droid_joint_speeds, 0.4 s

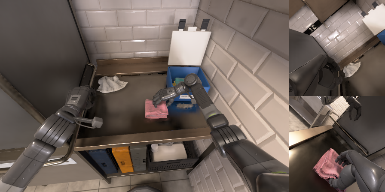R joints 43 19 -19 60 76 -88 -86, 536 -155 903, 10 23 -97, -6 97 22, 55, tips 15 12 124, 21 81 125, 4 82 125, -13 82 122, -27 84 109. L joints 16 38 -26 137 -2 -68 44, 463 178 1077, 61 -5 -79, -79 7 -61, 19, tips 15 -30 124, 21 -64 125, 4 -64 125, -13 -64 122, -28 -65 109. Torso joints 382. Base. Head -6 46. Camera 72 -8 1475, 69 -7 -72, -10 -100 0

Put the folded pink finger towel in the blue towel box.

[0.05, 0.04, -0.04, 0.18, -0.07, -0.09, 0.25, 0.43, 0.000, 0.000, 0.000, 0.000, 0.000, 0.000, 0.000, 0.000, 0.000, 0.000, 0.000, 0.000, 0.000, 0.000, 0.000, 0.00, 0.00, 0.00, 0.00, 0.00, 0.00, 0.00, 0.80, 0.000, 0.000, 0.000, 0.000, 0.000, 0.000, 0.000, 0.000, 0.000, 0.000, 0.000, 0.000, 0.000, 0.000, 0.000, 0.000, 0.000, 0.000, 0.000, 0.00, 0.00]
